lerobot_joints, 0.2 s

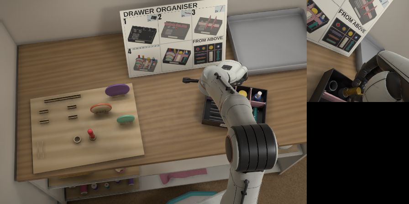R joints 18 17 120 -76 37 67, 544 -274 78, -21 -20 -96, 71 -71 0, 17, tips 21 48 177, 30 85 175, 6 88 176, -14 57 94, -30 56 85. Torso joints 490. Base. Camera 55 246 1391, 38 -15 -91, -39 -92 -1
{"j1.pos": 18.3, "j2.pos": 17.1, "j3.pos": 119.7, "j4.pos": -75.5, "j5.pos": 36.6, "j6.pos": 66.6, "grip.pos": 13, "thumb_x.pos": 21.0, "thumb_y.pos": 48.2, "thumb_z.pos": 176.8, "index_x.pos": 30.1, "index_y.pos": 85.3, "index_z.pos": 174.7, "middle_x.pos": 5.7, "middle_y.pos": 88.3, "middle_z.pos": 176.4, "ring_x.pos": -14.2, "ring_y.pos": 57.2, "ring_z.pos": 93.9, "little_x.pos": -30.0, "little_y.pos": 55.5, "little_z.pos": 84.6, "t1.pos": 490.3, "forward.pos": 0.0, "left.pos": 0.0, "turn_left.pos": 0.0}

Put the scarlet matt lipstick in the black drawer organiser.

{"j1.pos": 18.2, "j2.pos": 17.1, "j3.pos": 119.7, "j4.pos": -75.6, "j5.pos": 36.6, "j6.pos": 66.8, "grip.pos": 13, "thumb_x.pos": 20.8, "thumb_y.pos": 48.1, "thumb_z.pos": 176.8, "index_x.pos": 30.1, "index_y.pos": 84.6, "index_z.pos": 174.7, "middle_x.pos": 5.7, "middle_y.pos": 89.1, "middle_z.pos": 177.3, "ring_x.pos": -14.5, "ring_y.pos": 56.9, "ring_z.pos": 94.0, "little_x.pos": -29.5, "little_y.pos": 55.5, "little_z.pos": 84.6, "t1.pos": 490.4, "forward.pos": 0.1, "left.pos": -0.2, "turn_left.pos": 0.0}
